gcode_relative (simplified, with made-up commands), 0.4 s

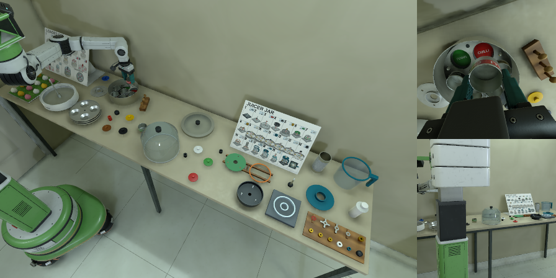R 843 -132 948, -1 0 -100, -11 -99 0, 52. Base. Camera -108 -1141 1977, 57 24 -79, 44 -90 4

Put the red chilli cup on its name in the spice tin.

G91 G1 X7.6 Y3.2 Z-5.0 A0.2 B-0.2 C-0.2 S40.1
